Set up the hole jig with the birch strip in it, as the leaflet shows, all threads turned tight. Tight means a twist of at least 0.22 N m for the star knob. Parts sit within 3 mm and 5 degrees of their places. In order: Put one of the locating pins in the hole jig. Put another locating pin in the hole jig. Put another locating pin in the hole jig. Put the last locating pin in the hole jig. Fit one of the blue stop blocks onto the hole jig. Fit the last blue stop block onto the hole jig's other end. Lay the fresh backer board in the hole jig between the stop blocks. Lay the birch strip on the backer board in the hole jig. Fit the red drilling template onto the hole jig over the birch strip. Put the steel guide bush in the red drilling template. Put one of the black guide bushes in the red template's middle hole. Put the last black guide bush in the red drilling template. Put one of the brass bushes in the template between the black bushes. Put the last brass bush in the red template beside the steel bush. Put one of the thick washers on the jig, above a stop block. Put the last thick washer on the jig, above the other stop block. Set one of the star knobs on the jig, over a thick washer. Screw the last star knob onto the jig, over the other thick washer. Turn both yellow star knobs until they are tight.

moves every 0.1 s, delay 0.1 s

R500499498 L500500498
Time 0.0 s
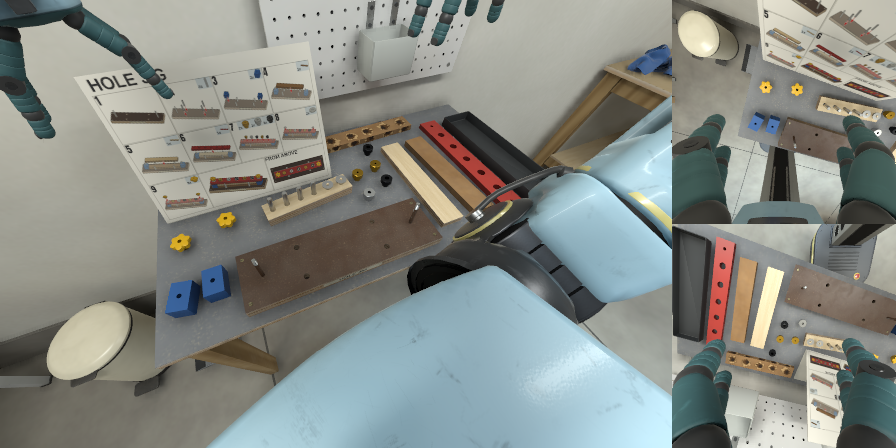C555 R543528354500600500424500435112t519434631i519566631m481566631r481434631e583499294 L429540324500600500577500564112t519566631i519434631m481434631r481566631e439513253

R500497498 L500498498e500499501
R500491498e499492501 L500492498e500493501
R500483499e499483501 L500483497e500483500
R500474498e499476501 L500474497e502480503
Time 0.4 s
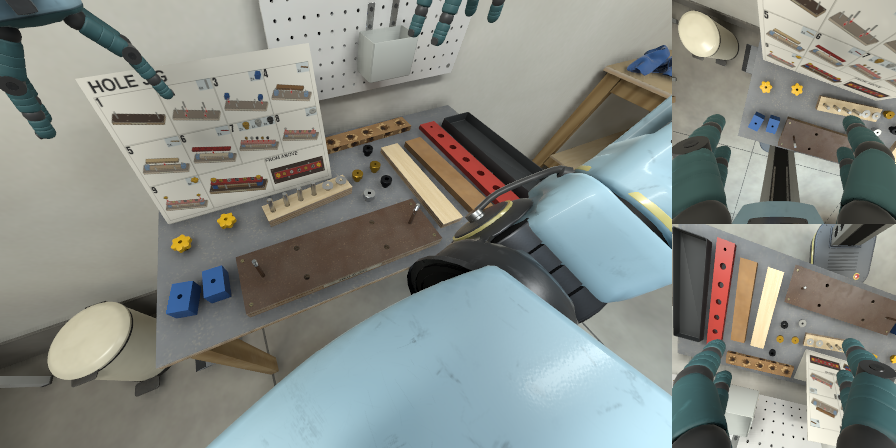C555 R543528354500600499424499435112t519434631i519566631m481566631r481434631e583499294 L429540324500600500577500564112t519566631i519434631m481434631r481566631e439514253

R500466498e497471502 L500466497e507485509
R500464498e498470502 L500465498e507484510
R500465499e498469502 L500467498e506479507
R500467499e498469501 L500468498e504476504
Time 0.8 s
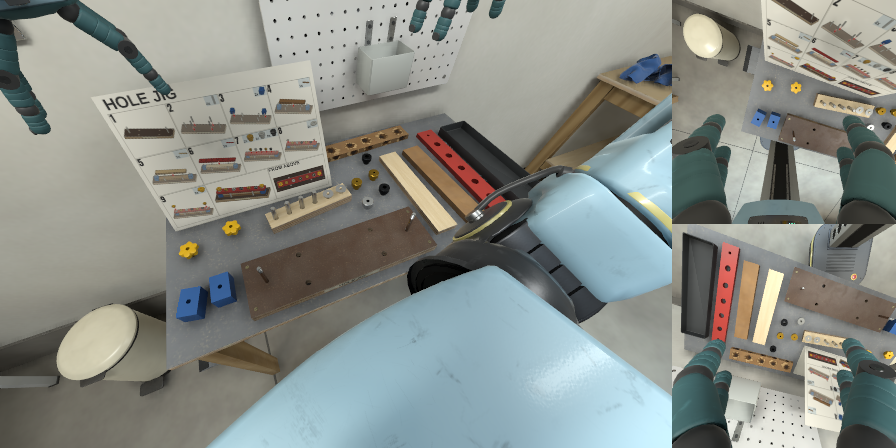C555 R543526354500600499424499435112t519434631i519566631m481566631r481434631e583500294 L429538324500600500577500564112t519566631i519434631m481434631r481566631e440517255

R500469498e499469501 L500469497e501470501
R500469498e499469501 L500469497e500470500
R500471498e500470501 L500471497e497465497
R499475498e502472501 L500476497e492458491
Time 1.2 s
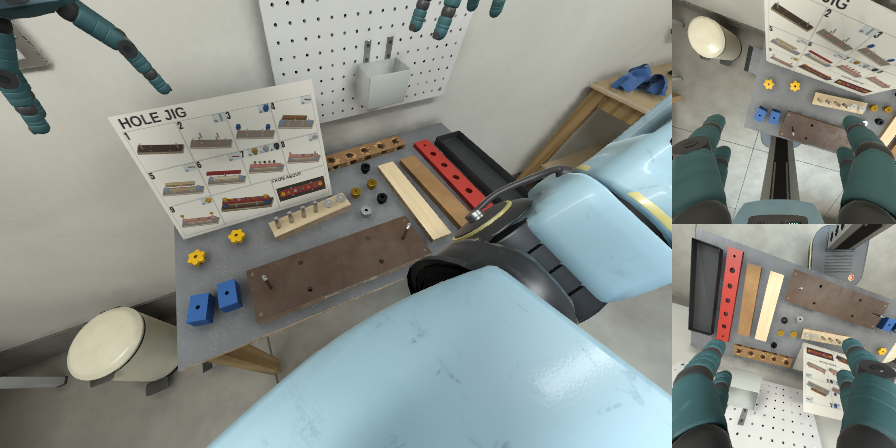C555 R543526354500600499424499435112t519434631i519566631m481566631r481434631e582500294 L429538324500600500577500564112t519566631i519434631m481434631r481566631e441518255

R499483498e502480501 L500484498e493468492
R500491498e501489501 Le495481494
Re500496501
hold
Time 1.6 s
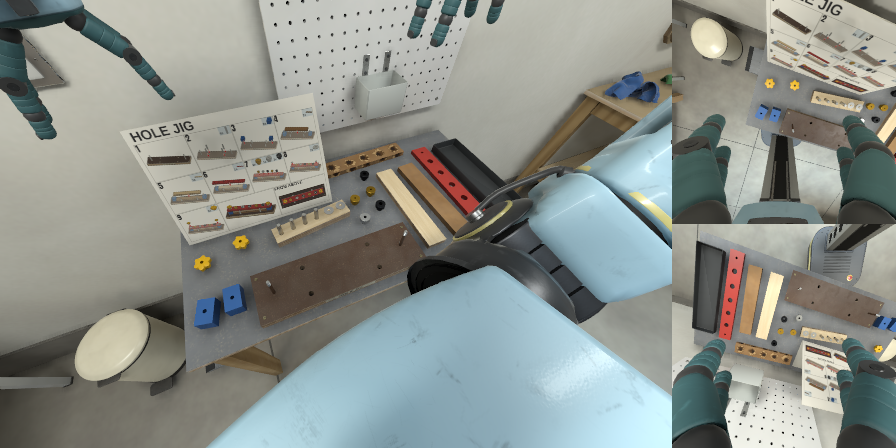C555 R543528354500600499424499435112t519434631i519566631m481566631r481434631e583499294 L429540324500600500577500564112t519566631i519434631m481434631r481566631e439514253

hold
hold
hold
B500499500
B498492498
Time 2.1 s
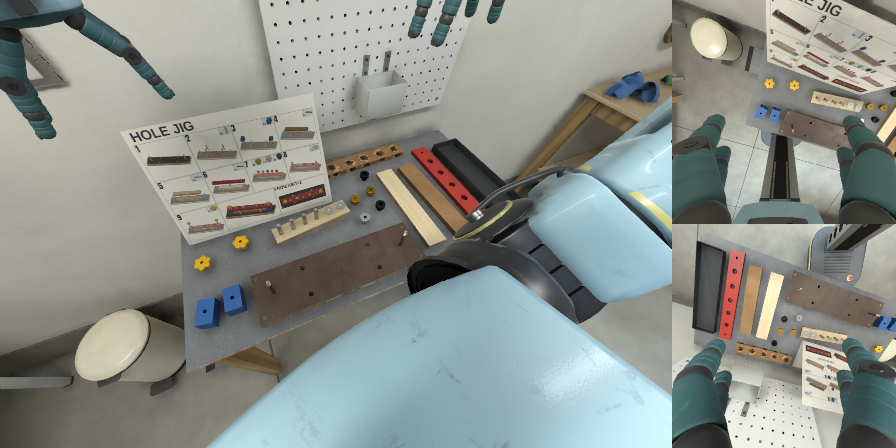C555 R543528354500600499424499435112t519434631i519566631m481566631r481434631e583499294 L429540324500600500577500564112t519566631i519434631m481434631r481566631e439514253

B495482494
B492470491
R506501501 B489460488
B486452486
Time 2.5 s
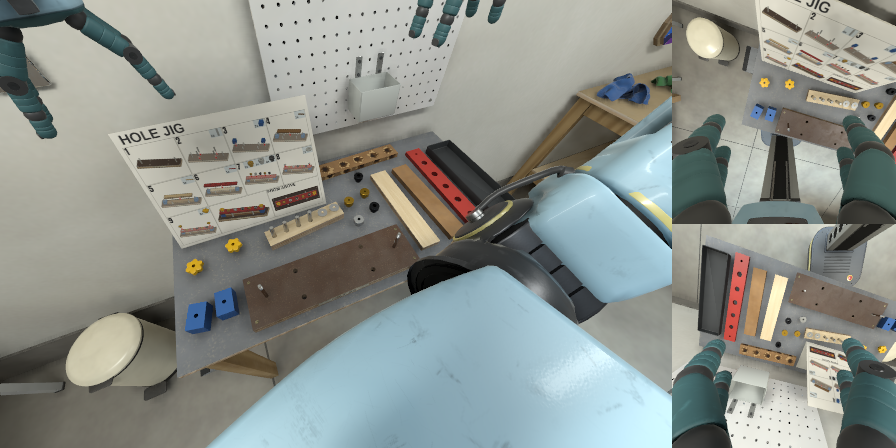C555 R544527354500600500424500435112t519434631i519566631m481566631r481434631e585499294 L430540324501600500577500564112t519566631i519434631m481434631r481566631e441514254

L504500499 B485447484
B485444483
B485444484
B485447485
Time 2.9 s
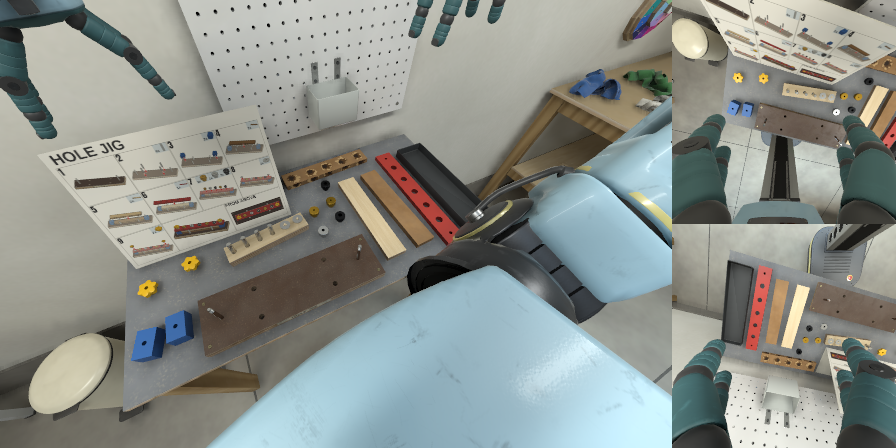C555 R543528354500600499424499435112t519434631i519566631m481566631r481434631e583499294 L430540324500600500577500564112t519566631i519434631m481434631r481566631e439513253

B487453486
B489462488
B492472491
B495483495
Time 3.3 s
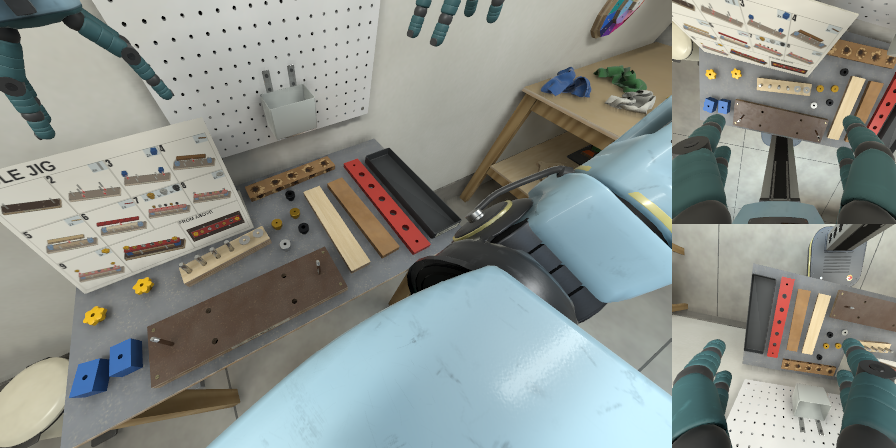C555 R543528353499600499424499435112t519434631i519566631m481566631r481434631e582499293 L429540323500600500577501564112t519566631i519434631m481434631r481566631e437513252

hold
hold
hold
hold
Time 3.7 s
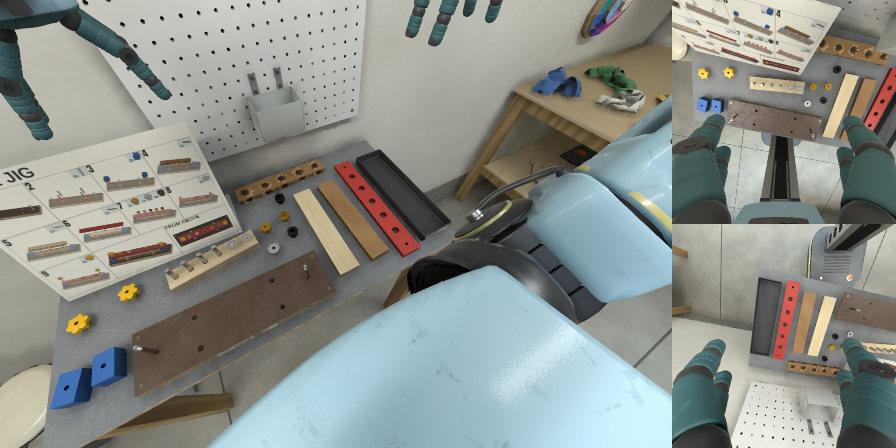C555 R542528353500600499424500435112t519434631i519566631m481566631r481434631e582498293 L429540323500600500577500564112t519566631i519434631m481434631r481566631e438513252

hold
hold
hold
hold
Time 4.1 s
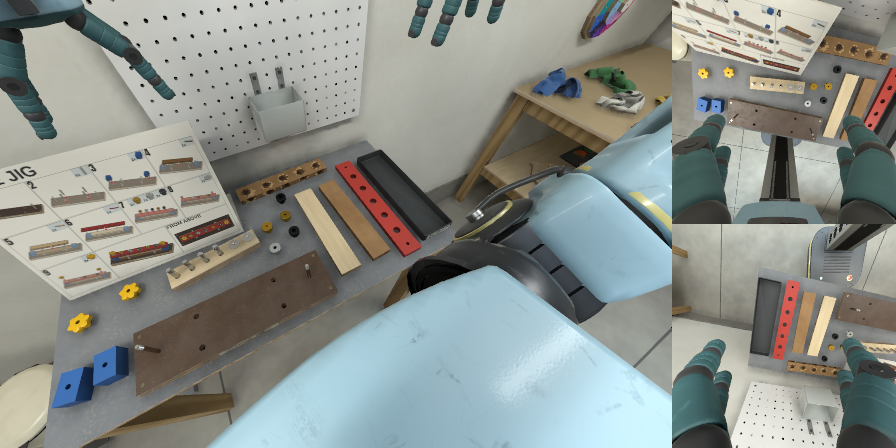C555 R543528354500600499424499435112t519434631i519566631m481566631r481434631e583499294 L430540324500600500577500564112t519566631i519434631m481434631r481566631e439513253

hold
R501502498499502500500 L500500497
R506512498497507502500
R512528498493515504500e517518508
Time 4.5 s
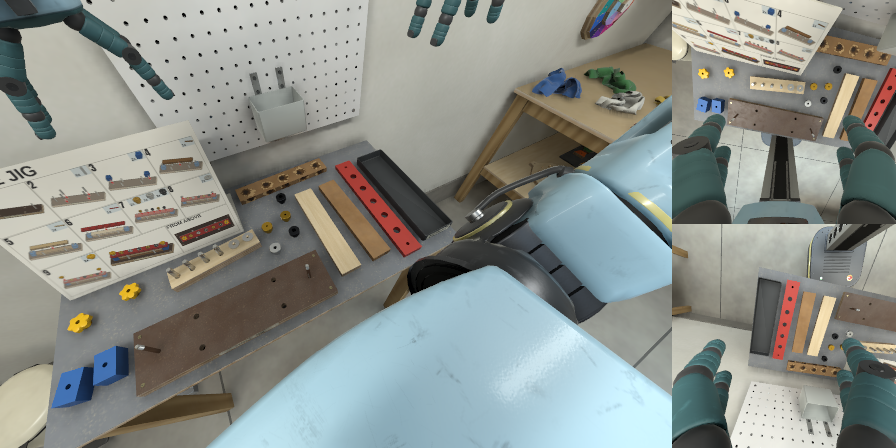C555 R543528354500600499424499435112t519434631i519566631m481566631r481434631e583499294 L429540324500600500577500564112t519566631i519434631m481434631r481566631e439513253

R515549496488524505500e528532514
R514570495484531505500e535548521
R507590495481533504500e536562528
R498608500483529502500e531575535
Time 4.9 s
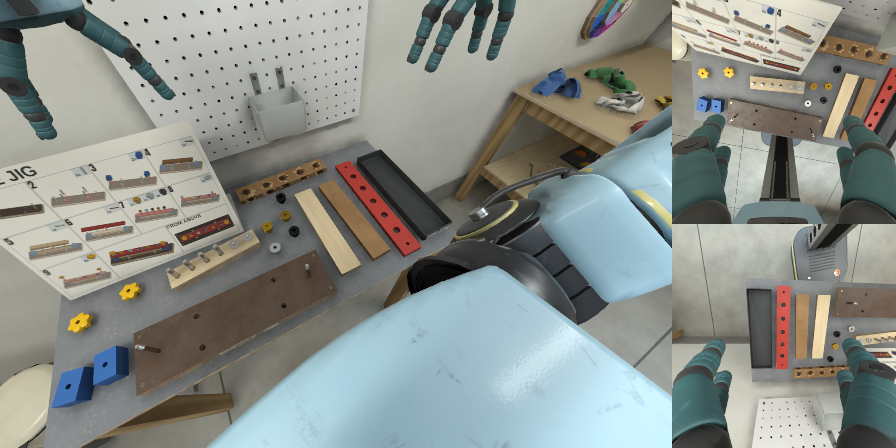C555 R547540353494599490412490454112t519434631i519566631m481566631r481434631e591507297 L430540324500600500577500564112t519566631i519434631m481434631r481566631e439513253

R485620508489519499500e520583542
R471624514497506496500e506584546
R455619517505494494500e490580550
R441606515511485494500e477570549
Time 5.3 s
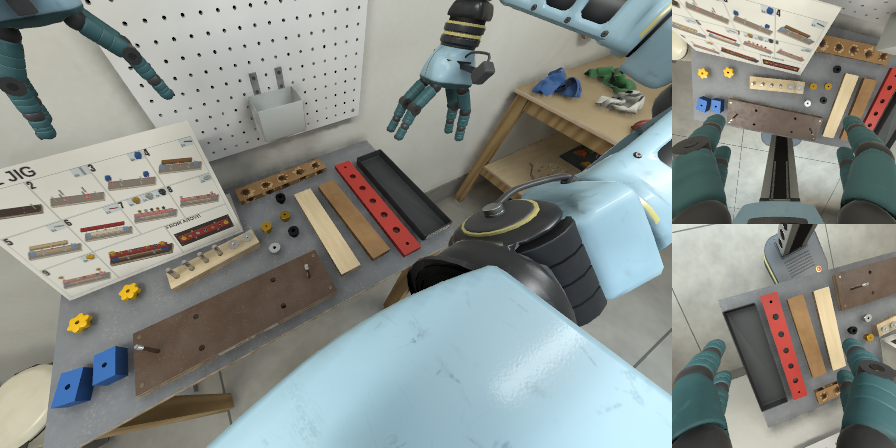C555 R545576355489597477403484480112t519434631i519566631m481566631r481434631e598531308 L429540324500600500577500564112t519566631i519434631m481434631r481566631e438513253

R432587511516480495500e468559544
R432567505518479496500e465543537 Le501501501
R440547501517480498500e468530529
R454529500514484499500e474517521
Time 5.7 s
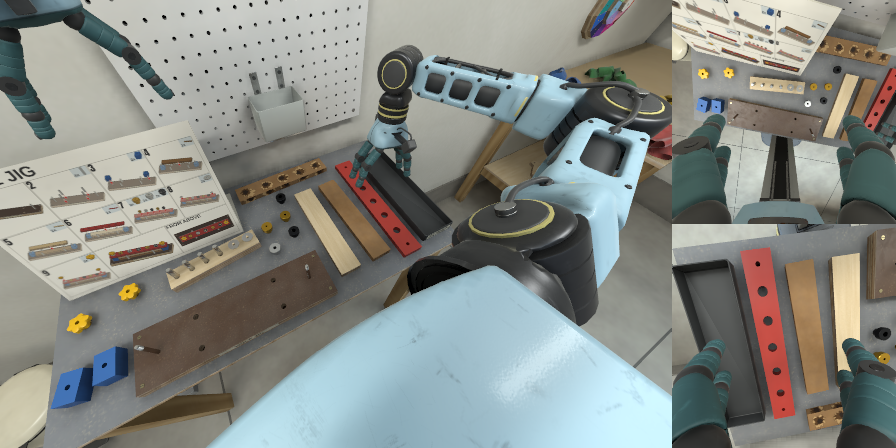C555 R527607359498599487408493462112t519434631i519566631m481566631r481434631e591551322 L429540323500600500577500564112t519566631i519434631m481434631r481566631e439513252

R472515499510489500500
hold
hold
hold
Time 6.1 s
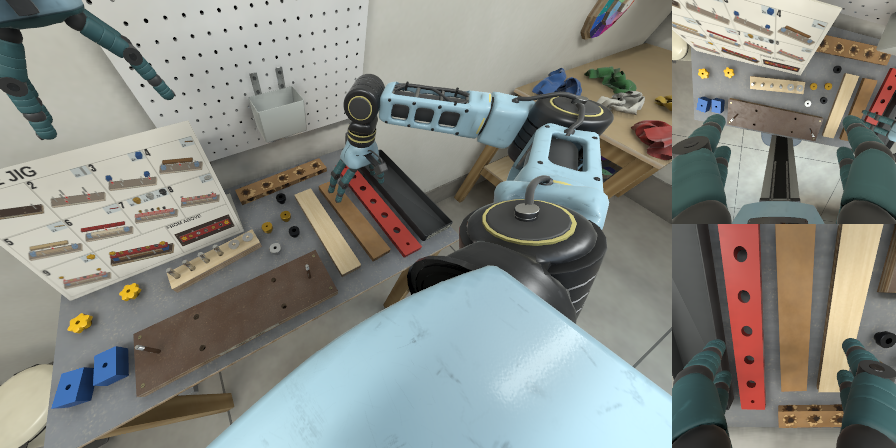C555 R515615360500600499414500449112t519434631i519566631m481566631r481434631e584556328 L430540323500600500577500564112t519566631i519434631m481434631r481566631e439513252

hold
R500499499
hold
hold
R500498498
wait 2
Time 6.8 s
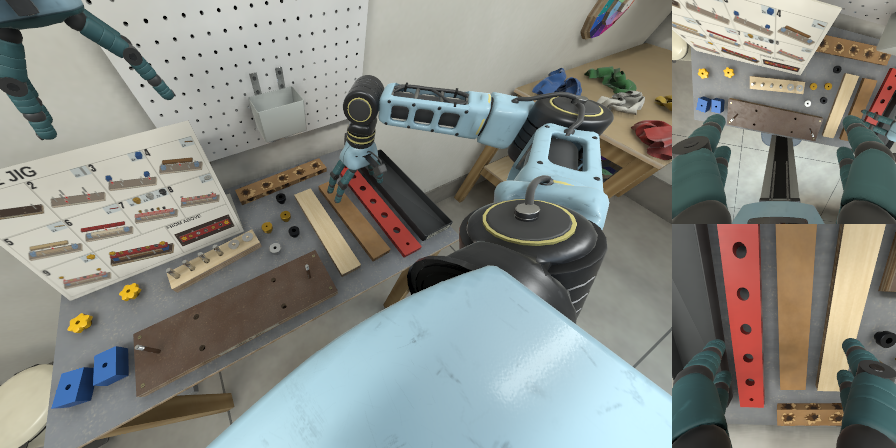C555 R515615360500600500414500449112t519434631i519566631m481566631r481434631e584556328 L430540323500600500577500564112t519566631i519434631m481434631r481566631e439513252

hold
hold
Rt500512500i500488500m500488500r500512500 L499499496500501500500t500488500i500512500m500512500r500488500
L497499494500503500500
Rt500511500i500489500m500489500r500511500 L494504492500506500500t500489500i500511500m500511500r500489500e487493491
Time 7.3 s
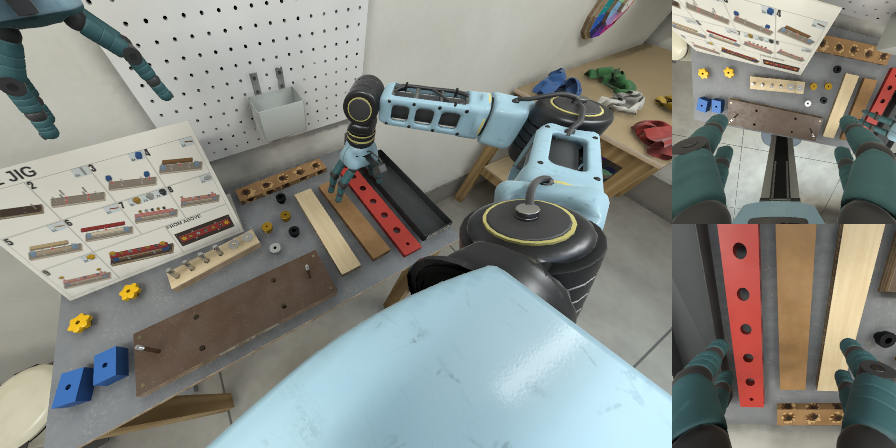C555 R515615360500600500414500449103t519441632i519560632m481560632r481440632e584556328 L430540323500600500577500564104t519559632i519440632m481440632r481560632e439513252

Rt500510499i500490499m500490499r500510499 L491511490500508500500t500489499i500510499m500510499r500489499e479489485
Rt500511500i500489500m500489500r500510500 L489519488500511500500t500489500i500511500m500511500r500489500e471489480
Rt500511500i500489500m500489500r500511500 L487526487501512500500t500489500i500511500m500511500r500489500e469490478
Rt500503500i500495500m500495500r500505500 L487531486501514500500t500488500i500512500m500512500r500488500
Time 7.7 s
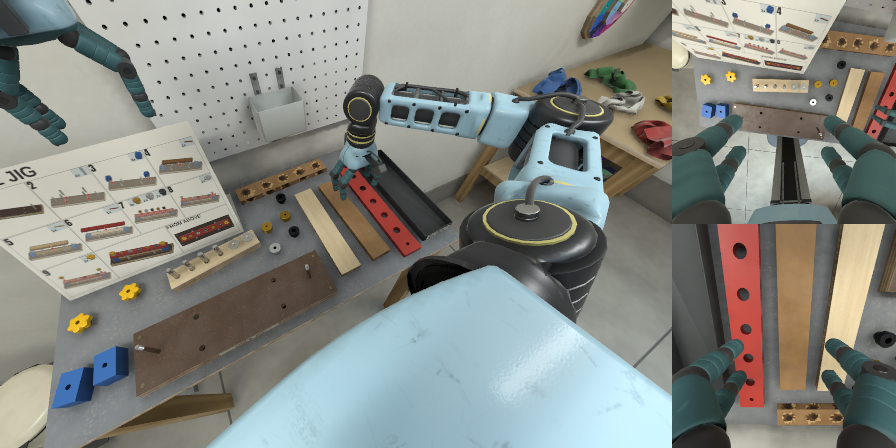C555 R514615360500600500414500449077t519455631i519547631m481547631r481453631e584556328 L427544321500600499582501557076t519545631i519453631m481453631r481547631e433510248

Rt500512499i500482499m500482499r500519499 L487535485501514500500t500488500i500511500m500511500r500489500
Rt500502500i500498500m500498500r500502500 L486537485500514500500t500488500i500511500m500511500r500489500
Rt500513499i500482498m500482498r500518498 L486538485500514500500t500488500i500512500m500512500r500488500
Rt500497500i500504500m500504500r500496500 L485538485500514499500t500488500i500512500m500512500r500488500
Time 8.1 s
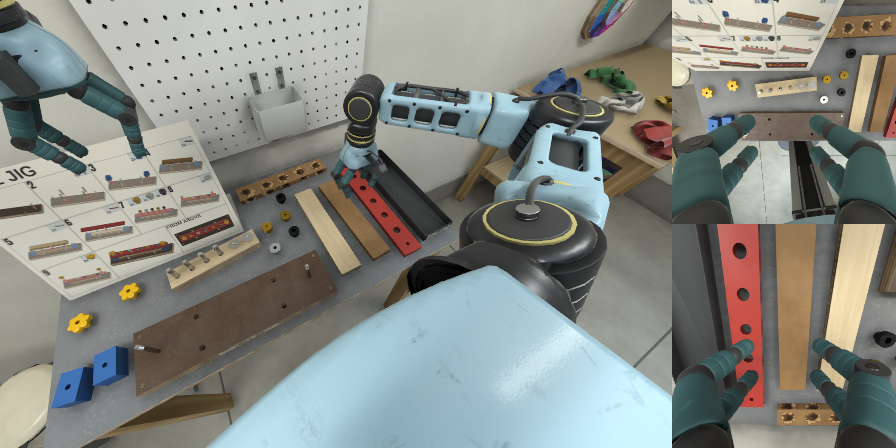C555 R515614360500600500414500449058t519463631i519537631m481537631r481464631e584556328 L422555317499600500590500544049t519531631i519465631m481465631r481534631e424507241

L485538485500514499500t500495500i500512500m500512500r500488500
L485538485500514499500t500495500i500506500m500506500r500494500
L486538486500514500500i500506500m500506500r500494500e482507490
L486538486500514500500t500494499i500507498m500507498r500493498e483508491
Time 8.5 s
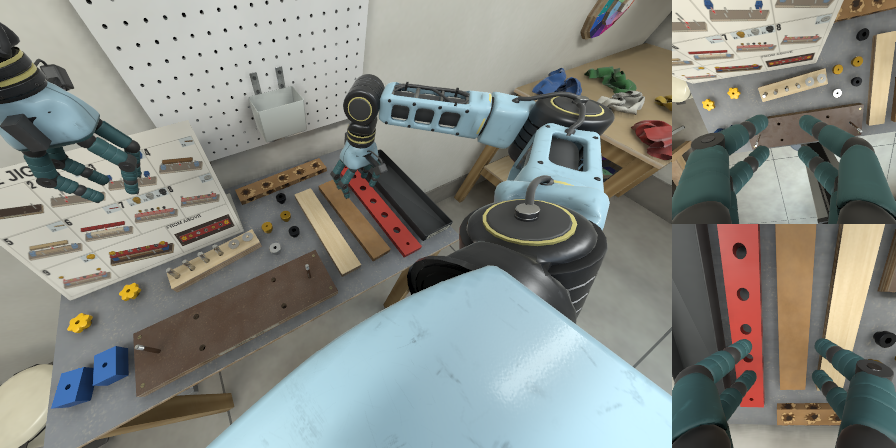C555 R515614360500600500414500449062t519461631i519539631m481539631r481461631e584556328 L418567313500600500595500530029t519522631i519477631m481477631r481523631e416509237

L486538486500514500500t500499500i500502500m500502500r500498500
L486539485500514500500e478516492
L485539486500514500500e477519492
L485538486501514500500
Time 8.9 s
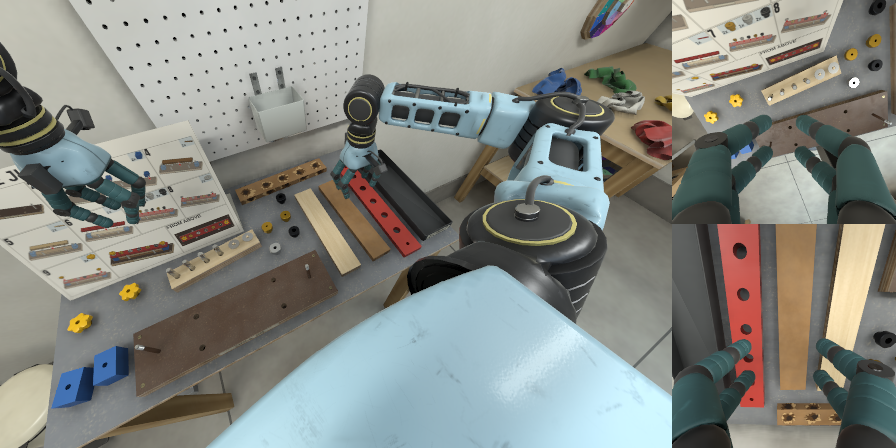C555 R515614360500600500414500449063t519460631i519540631m481540631r481461631e584556328 L413579309500600500599500515023t519519631i519480631m481480631r481520631e410511234

L485539486500514500500
L487539487500513500500
L488540488500513500500
L489541488500511500500e484523496
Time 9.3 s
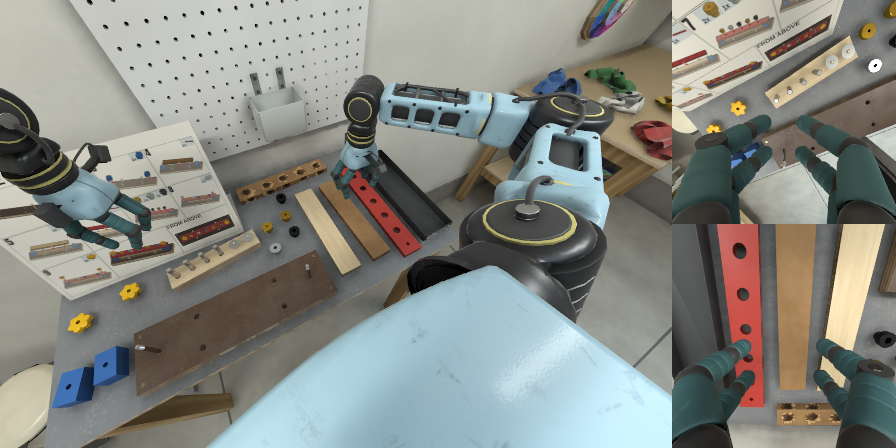C555 R515615360500600500414500449063t519460631i519540631m481540631r481461631e585556328 L409592306500600500600500500024t519520631i519480631m481480631r481520631e404517231

L490542489500510500500e484526497
L490543490501509500500e486526499
L492543492501508500500e490523501
L494543493501506500500e492523503
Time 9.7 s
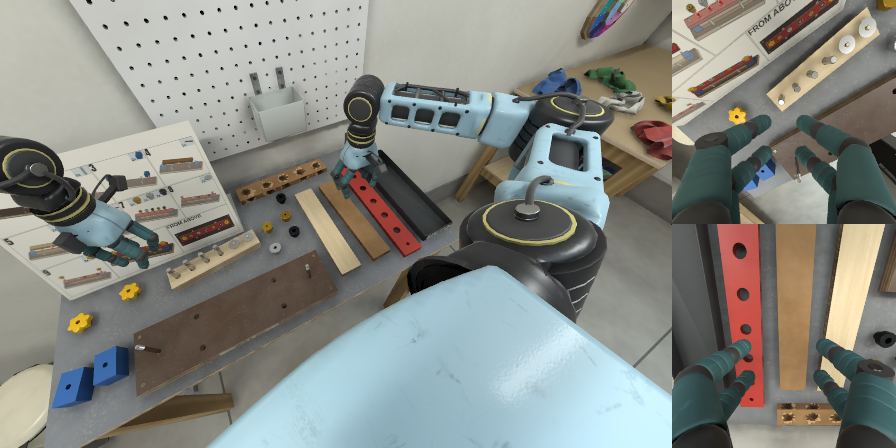C555 R515614360500600500414500449063t519460631i519540631m481540631r481461631e585556328 L406605303500600500599500489024t519520631i519480631m481480631r481520631e399524230

L495541494500505500500e491528503
L497537495
L497532497500502500500
L498525497
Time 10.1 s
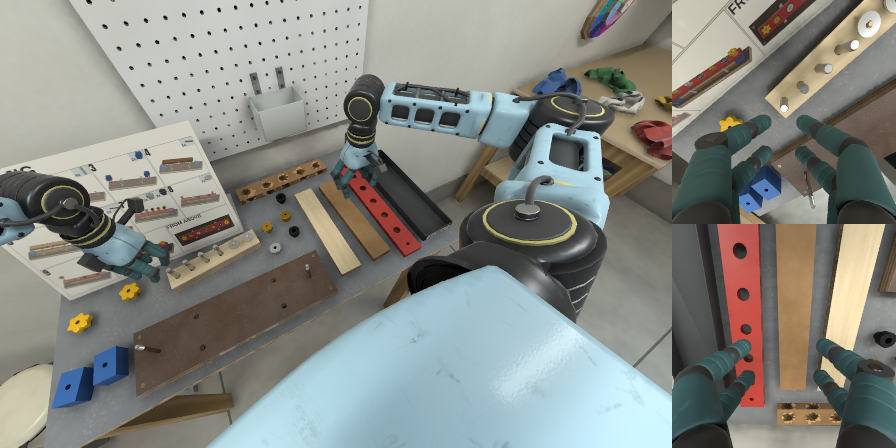C555 R515614360500600500414500449063t519460631i519540631m481540631r481461631e585556328 L404618301500600500599500484024t519520631i519480631m481480631r481520631e397532231

L499518498501501500500
L500511498
hold
hold
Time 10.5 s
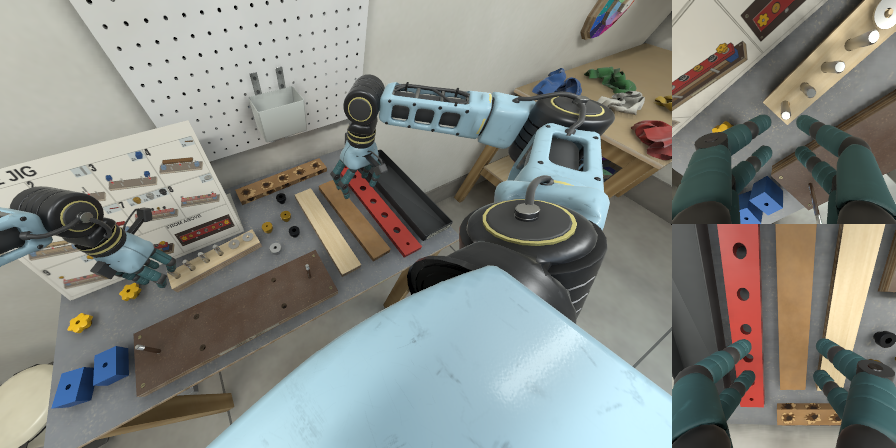C555 R515614360500600500414500449063t519460631i519540631m481540631r481461631e585556328 L404624301500600500598500483024t519520631i519480631m481480631r481520631e396536232

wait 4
L500499498
hold
hold
L501506498
L502513499
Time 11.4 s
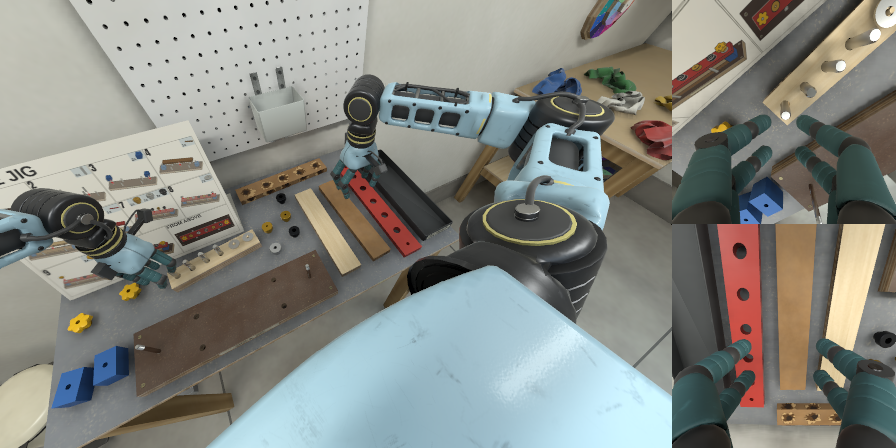C555 R515614360500600500414500449063t519460631i519540631m481540631r481461631e585556328 L404624301500600500598500483024t519520631i519480631m481480631r481520631e396536232

L502518499
L501518500
L500513499
hold
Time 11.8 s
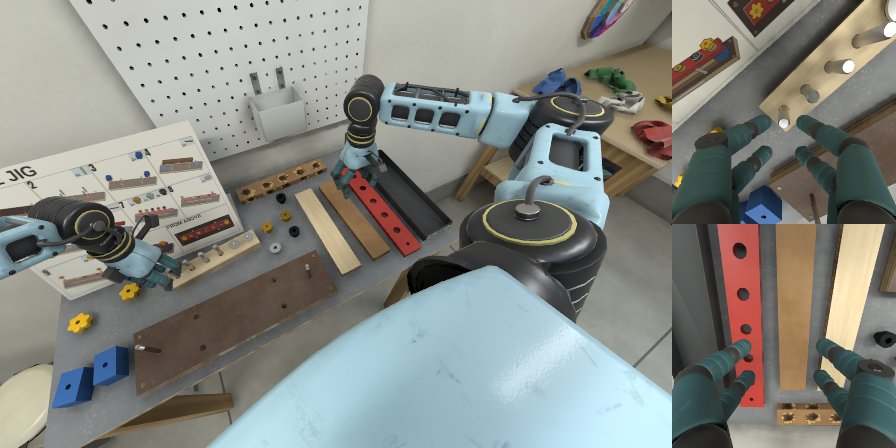C555 R515614360500600500414500449063t519460631i519540631m481540631r481461631e585556328 L404629301501600500598499483024t519520631i519480631m481480631r481520631e396538233

hold
hold
hold
Lt500495500i500506500m500506500r500494500
hold
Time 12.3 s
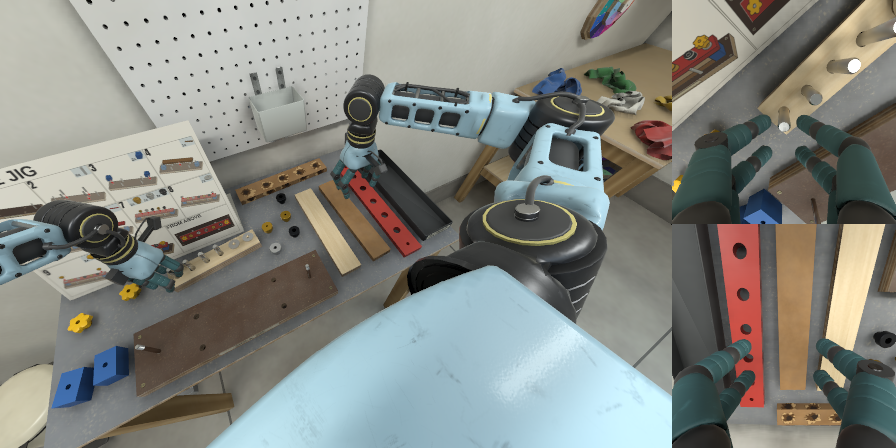C555 R515614360500600500414500449063t519460631i519540631m481540631r481461631e585556328 L404630301500600500598500483024t519520631i519480631m481480631r481520631e396539233

Lt500495500i500506500m500506500r500494500
Lt500495500i500506500m500506500r500494500
Lt500495500i500506500m500506500r500494500
Lt500494500i500506500m500506500r500494500
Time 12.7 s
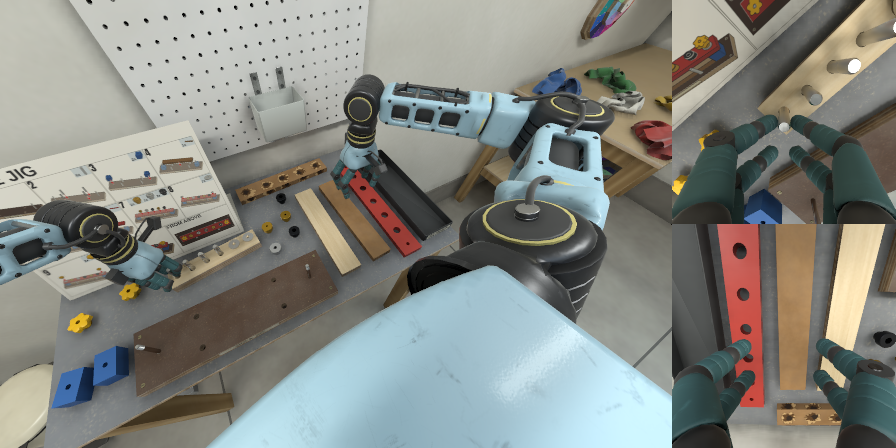C555 R515614360500600500414500449063t519460631i519540631m481540631r481461631e585556328 L404630301500600500598500483010t519513631i519487632m481487631r481513631e396539233

Lt500500499i500501500m500506500r500494500
Lm500506500r500494500
Lt500494497i500510496m500506497r500494497
Lt500486495i500519491m500514492r500486492
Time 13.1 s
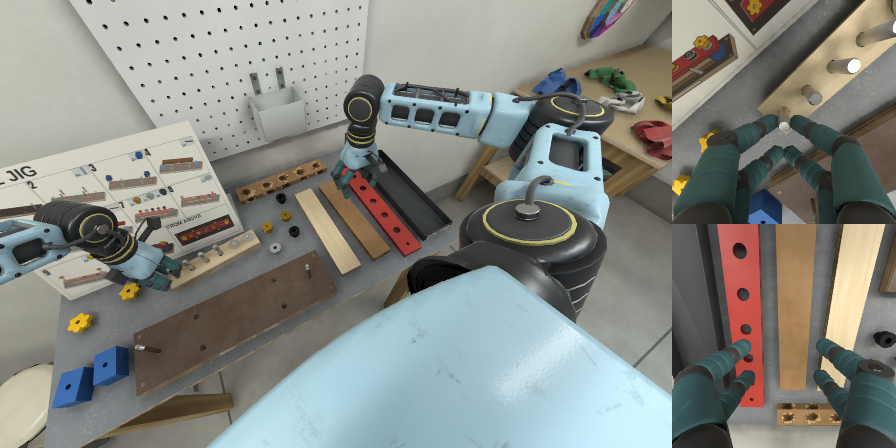C555 R515614360500600500414500449063t519460631i519540631m481540631r481461631e585556328 L404630301500600500598500483009t519513631i519487632m481493632r481507632e396539233

Lt500481492i500527486m500522486r500478486
Lt500482492i500528485m500522486r500478486
Li500528484
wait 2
L500491499
L500481499
